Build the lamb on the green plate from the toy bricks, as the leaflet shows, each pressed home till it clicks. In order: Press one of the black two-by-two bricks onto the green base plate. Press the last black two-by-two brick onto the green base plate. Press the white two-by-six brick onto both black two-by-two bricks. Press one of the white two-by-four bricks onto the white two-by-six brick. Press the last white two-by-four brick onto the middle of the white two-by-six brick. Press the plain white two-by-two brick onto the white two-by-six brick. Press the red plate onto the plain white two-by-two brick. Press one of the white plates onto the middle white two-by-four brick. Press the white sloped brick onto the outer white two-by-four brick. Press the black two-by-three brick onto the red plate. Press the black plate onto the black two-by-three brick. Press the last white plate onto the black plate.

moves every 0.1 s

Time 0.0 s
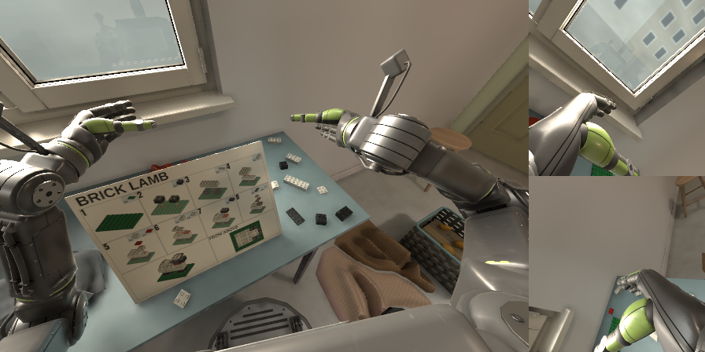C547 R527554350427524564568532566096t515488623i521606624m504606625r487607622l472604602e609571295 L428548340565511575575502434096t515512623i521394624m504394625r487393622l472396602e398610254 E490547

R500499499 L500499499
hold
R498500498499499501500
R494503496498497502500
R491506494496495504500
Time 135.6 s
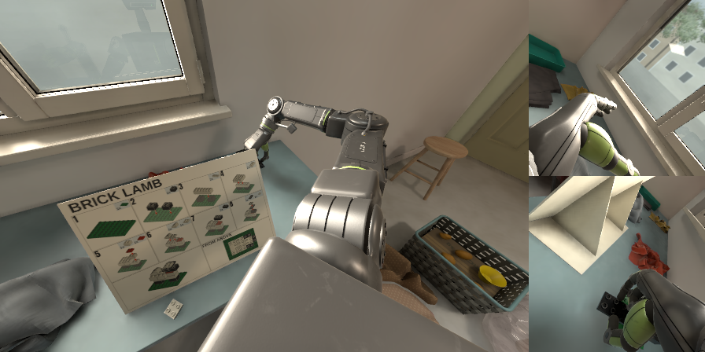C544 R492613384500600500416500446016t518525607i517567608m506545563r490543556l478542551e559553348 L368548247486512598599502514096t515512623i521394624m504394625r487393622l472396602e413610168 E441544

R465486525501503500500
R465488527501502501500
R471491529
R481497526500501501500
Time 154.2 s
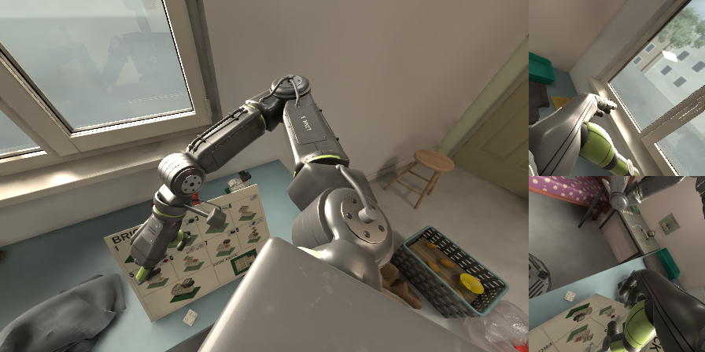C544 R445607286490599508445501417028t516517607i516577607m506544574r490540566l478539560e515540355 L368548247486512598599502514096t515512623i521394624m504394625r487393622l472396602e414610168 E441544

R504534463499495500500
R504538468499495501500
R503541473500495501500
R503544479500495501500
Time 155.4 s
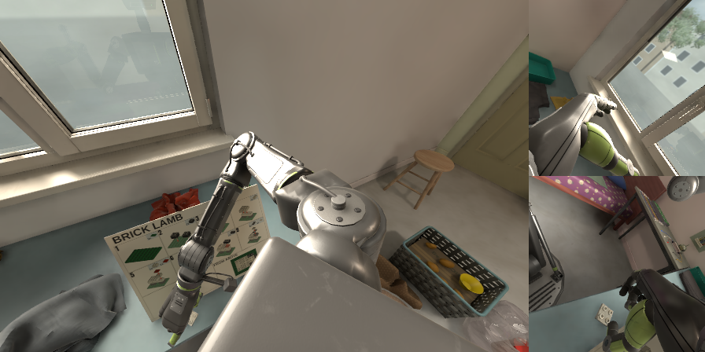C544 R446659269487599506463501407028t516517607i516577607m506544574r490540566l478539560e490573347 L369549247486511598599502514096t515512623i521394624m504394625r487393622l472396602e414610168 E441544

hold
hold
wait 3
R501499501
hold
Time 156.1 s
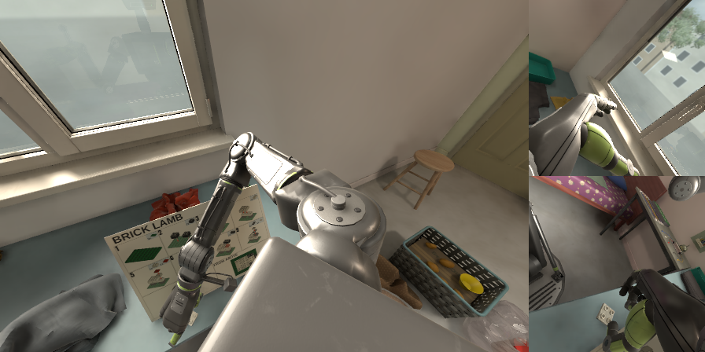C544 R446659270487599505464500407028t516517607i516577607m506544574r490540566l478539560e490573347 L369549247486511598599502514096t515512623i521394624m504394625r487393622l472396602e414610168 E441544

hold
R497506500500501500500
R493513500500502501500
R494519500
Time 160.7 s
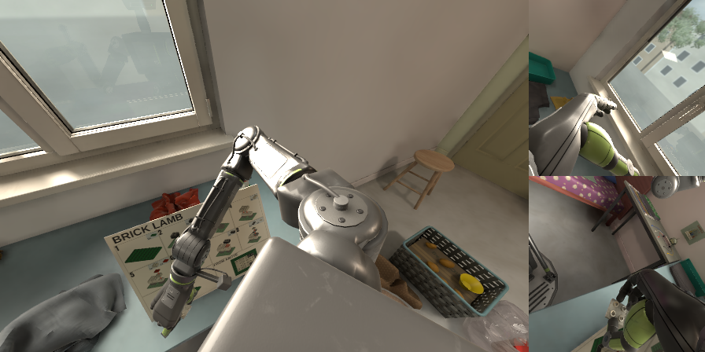C544 R443648271488599506453500412018t517521607i518563608m506544567r490542559l478541553e492569349 L369548247486511598599502514096t515512623i521394624m504394625r487393622l472396602e414610168 E441544

R499448509500515499500t500503499e517478511
R498449512499516499500t500504498i501494497m500500499r500501499l500500499e516475509
R497450515499516499500i501493497m500500498r500501498
R496450518500516499500t499505498m500500497l500500498
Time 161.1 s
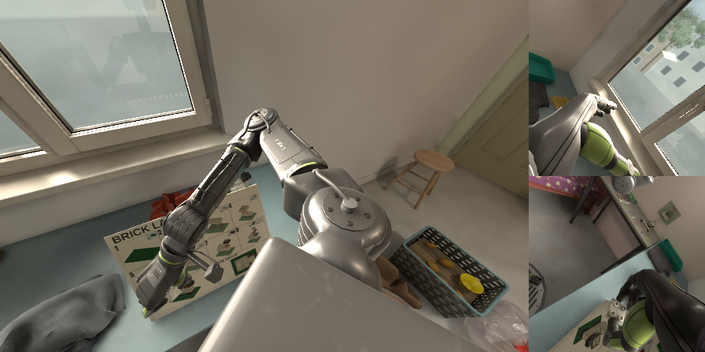C544 R442625277491599508433499425017t517522607i518564609m506544565r490542558l478541552e500558353 L369548247486511598599502514096t515512623i521394624m504394625r487393622l472396602e414610168 E441544

R495453521500516499500t499505497i501492496m500501498r500501498
R494455525499516499500m500501498l500501499
R493458530499517499500
R492461534500518499500t499502498i501493497
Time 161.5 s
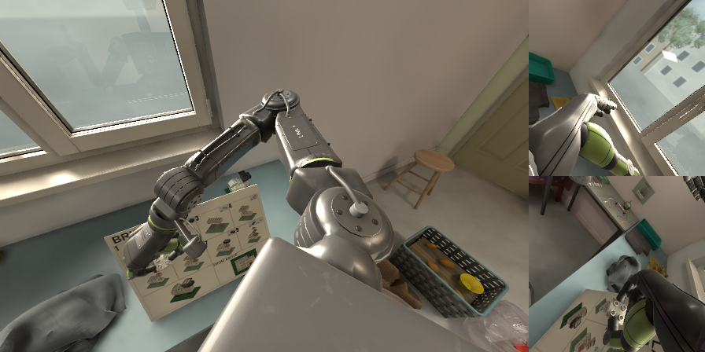C544 R439606289494599508417499445017t517523607i517564609m506545563r490543556l478542551e510548355 L368548247486511598599502514096t515512623i521394624m504394625r487393622l472396602e414610168 E441544

R491466539500518499500t499501498i501494497
R491472542499518499500t499500498i501495498m500499502r500499501l501499501e523487501
R492478546499518499500i501494498r500499502l501499502
R493484549499519499500m500499503
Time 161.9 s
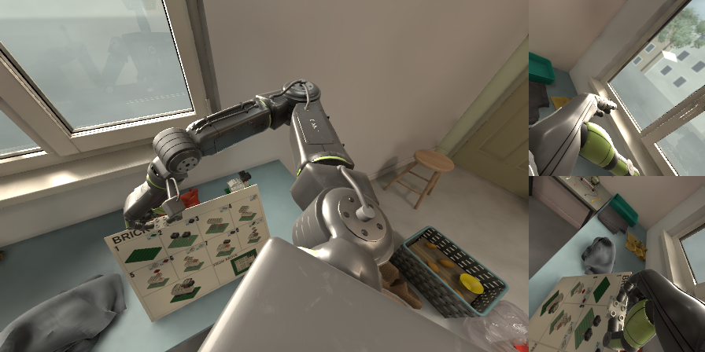C544 R435595308498600507405500469018t517521607i518563609m506544565r490542558l478541552e520543356 L368549247486511598599502514096t515512623i521394624m504394625r487393622l472396602e414610168 E441544

R494491550499519500500i501495498r500500502
R496496551500518500500
R498502552500517500500
R500507551499517500500
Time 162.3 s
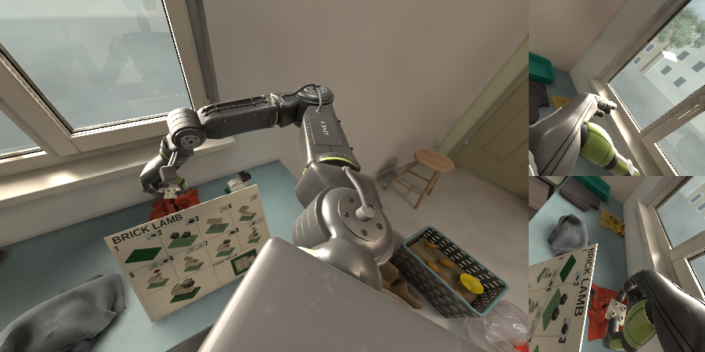C544 R433595331500600506400500496017t517521607i518563609m506544566r490542559l478541553e528545356 L368549247486512598599502514096t515512623i521394624m504394625r487393622l472396602e414610168 E441544

R503512550499517500500e512505499
R505515549500517500500e511503499
R507517547500516500500
R510519546500516500500m500500501r500499500l500500501
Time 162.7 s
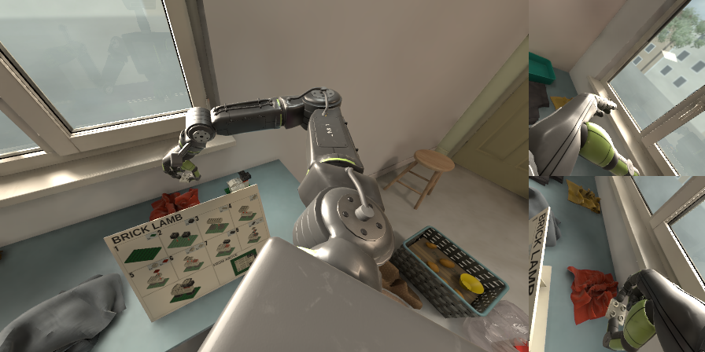C544 R436602352501600504402501521017t517521607i518563609m506544566r490542559l478541553e534547356 L368548247486512598599502514096t515512623i521394624m504394625r487393622l472396602e414610168 E441544

R513522545500516501500
R514523543500515501500
R517525541500515500500
R519526540499516500500
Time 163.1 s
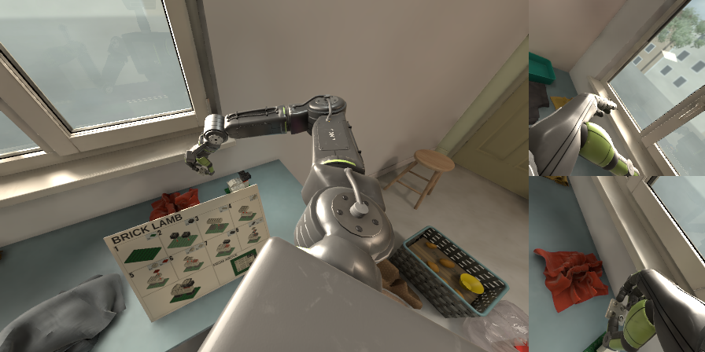C544 R442613371502600503410501543017t517521607i518563609m506544567r490541559l478541554e538551355 L368548247486512598599502514096t515512623i521394624m504394625r487393622l472396602e414610168 E441544

R522526538499516501500
R524527536500516501500
R526527534500516501500
R528527532500517501500e507503499
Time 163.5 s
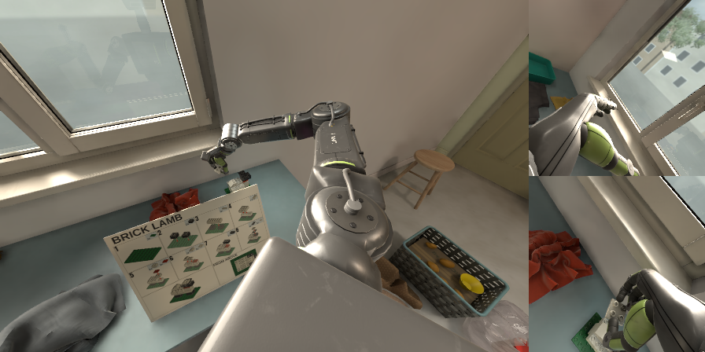C544 R452624386501600501421500561017t517521607i518563609m506544567r490541559l478541554e542555354 L368548247486512598599502514096t515512623i521394624m504394625r487393622l472396602e414610168 E441544

R530527530500518501500
R531526527500518501500
R531524523500516500500
R529521519500513500500
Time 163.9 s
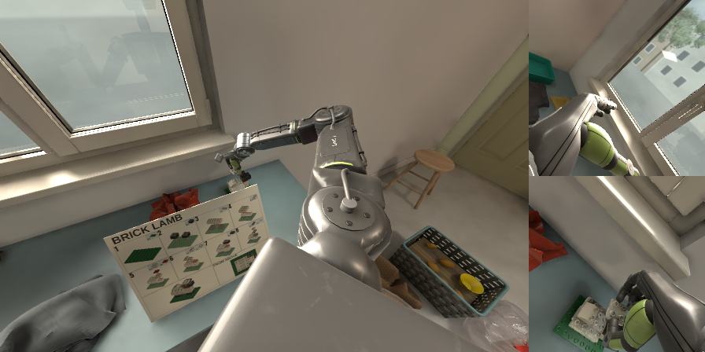C544 R466637399500600500441500581017t517521607i518563609m506544567r490541559l478541554e545557353 L368548247486512598599502514096t515512623i521394624m504394625r487393622l472396602e414610167 E441544

R525518514500509501500
R519514509
R512509504
hold
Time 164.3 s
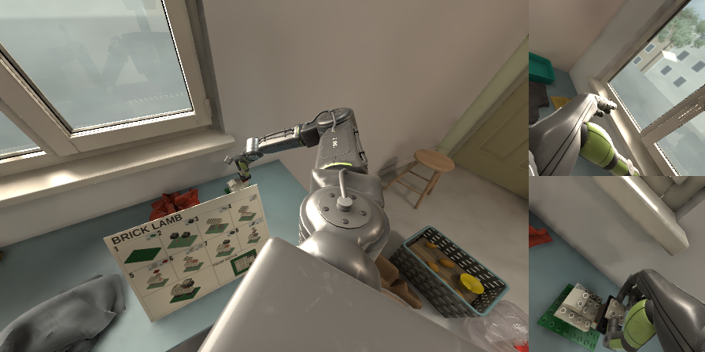C544 R473643403499600500446500584017t517521607i518563609m506544567r490541559l478541554e547558353 L368548247486512598599502514096t515512623i521394624m504394625r487393622l472396602e414610167 E441544

hold
hold
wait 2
R499498498
R499498497
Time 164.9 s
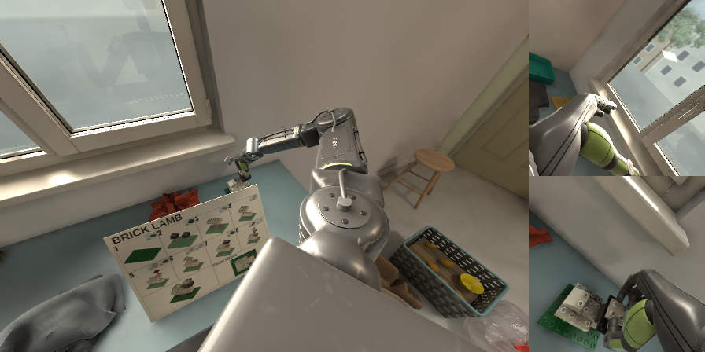C544 R473643403499600500446500584017t517521607i518563609m506544567r490541559l478541554e547558353 L368549247486512598599502514096t515512623i521394624m504394625r487393622l472396602e414610167 E441544

hold
hold
hold
R502499499498501501500
R502500499496501503500
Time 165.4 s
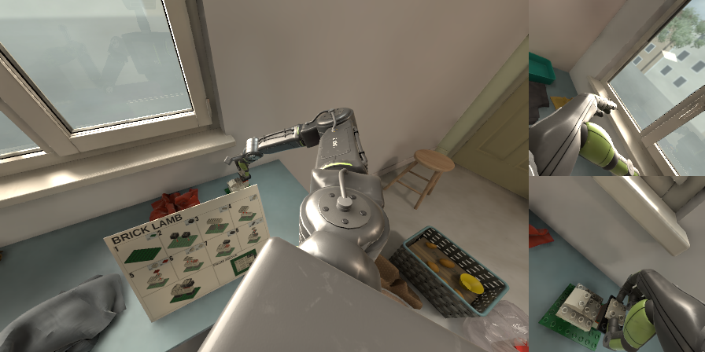C544 R473643403499600499446501584017t517521607i518563609m506544567r490541559l478541554e547558353 L368549247486512598599502514096t515512623i521394624m504394625r487393622l472396602e414610168 E441544

R502501499495501504500
R502501498496501504500
R501501499497500503500
R501501499
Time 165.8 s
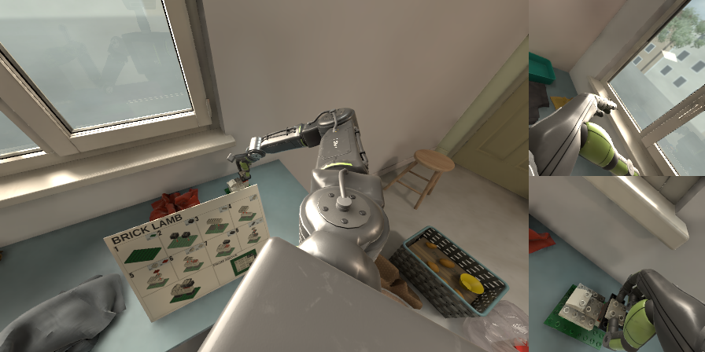C544 R473644402493599492447503585017t517521607i518563609m506544567r490541559l478541554e548558353 L368548247486512598599502514096t515512623i521394624m504394625r487393622l472396602e414610167 E441544

R500501499500500500500
R500500499
R500500500
R501500500
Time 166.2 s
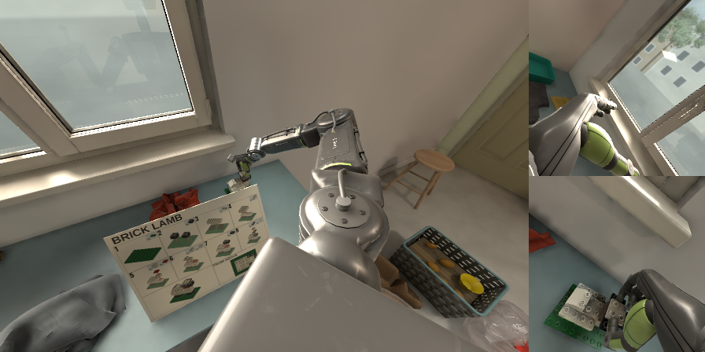C544 R473645403493599492447503585017t517521607i518563609m506544567r490541559l478541554e547558353 L368549247486512598599502514096t515512623i521394624m504394625r487393622l472396602e414610167 E441544

R501500499
R500500498
hold
hold
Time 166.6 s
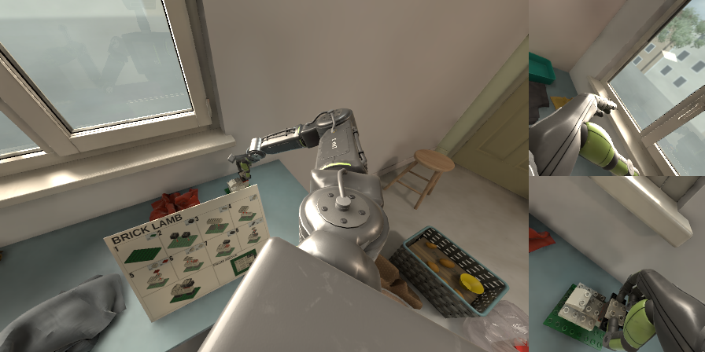C544 R473645403493599492447503585018t517521607i518563608m506544567r490541559l478541554e547559353 L368548247486512598599502514096t515512623i521394624m504394625r487393622l472396602e414610168 E441544

R500502498t499503499i501494497
R501506498t499505498i501492496m500500499r500501499l501500499
R501509498t500507498i502490495m500501498r500501498l501500498
R501511499t500509497i502489495m500500497l500501498
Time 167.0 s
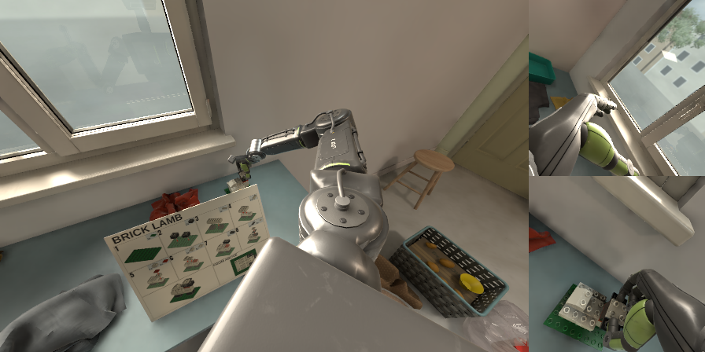C544 R473646403493599493447502585017t517521607i518564607m506544566r490542559l478541553e546559353 L368548247486511598599502514096t515512623i521394624m504394625r487393622l472396602e414610168 E441544

R501512499t501510496i502488495m500500497r500501498
Rt501511496i502486495m500500498l500501499
R501506499t501513495i503485494m500501499
R501500499i503484494
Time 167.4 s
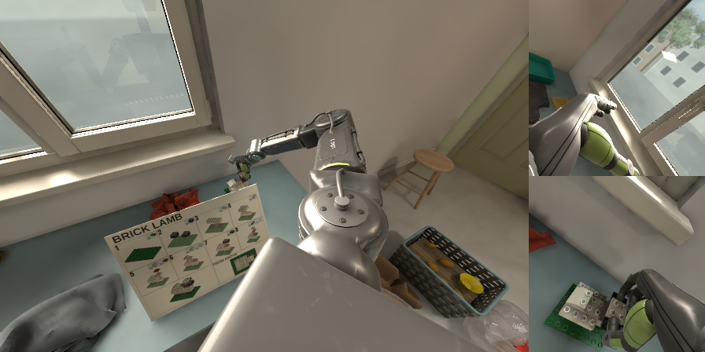C544 R473646403493599493447502585017t517523608i519565608m506545563r490543557l478542551e546559354 L368548247486511598599502514096t515512623i521394624m504394625r487393622l472396602e413610169 E441544

R500499499i502484493
Rr499500499
hold
hold
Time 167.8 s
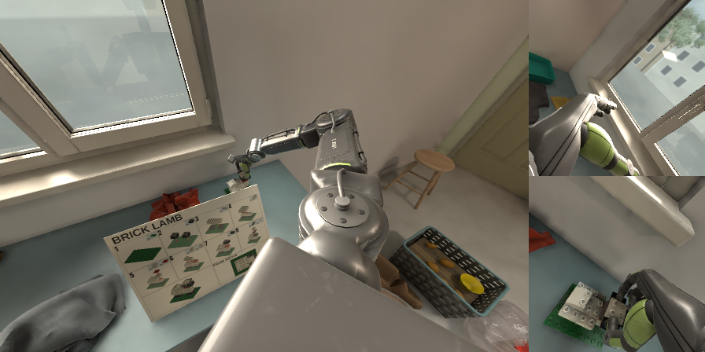C544 R473646403493599492447503585017t517523608i519564609m506545563r490543556l478542551e547559353 L368549247486512598599502514096t515512623i521394624m504394625r487393622l472396602e414610168 E441544

R501499499t500510495i501488494
R501498499t500503498i500495498
R501497499t500499500i500501500
R501496499501500499500t499496500i500503500
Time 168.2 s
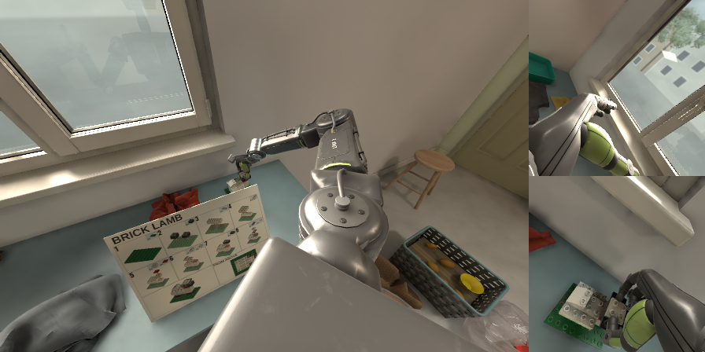C544 R474646402494599492447503585017t518523608i519565609m506545563r489543556l478542551e547559353 L368548247486512598599502514096t515512623i521394624m504394625r487393622l472396602e414610168 E441544

R501491500505498496500t499494500i500505500
R502487500508497494500t499495499i499510499m500499505r500499504l501498503
R502489500506498496500t500499498i499507499m500500506l500499503
R501495500502499498500t500502498i498504499m500500506r501498507l501498505
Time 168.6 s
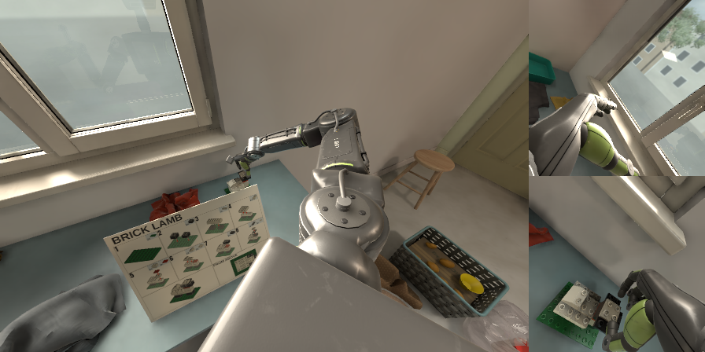C544 R474642403500600500445500583026t517518607i518574608m506544567r490542559l478541554e548558352 L368548247486512598599502514096t515512623i521394624m504394625r487393622l472396602e414610168 E441544

Rt500502499m500500506r500500504l500500503
Rm500499505r500501503l500500503
Rr500500502l500500502
Rr500500502
